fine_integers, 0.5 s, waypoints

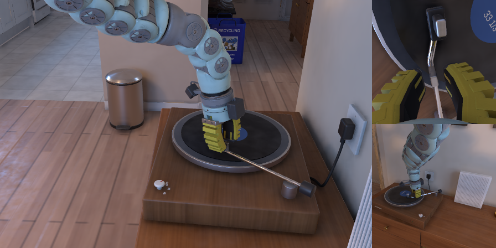R 344 367 901, 14 14 -98, -10 99 13, 24. Camera 816 -203 1345, -63 61 -48, 69 73 1
34439,36685,90102,-1364,29798,2011,2361

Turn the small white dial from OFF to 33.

33378,28459,91497,-1412,30658,953,3974
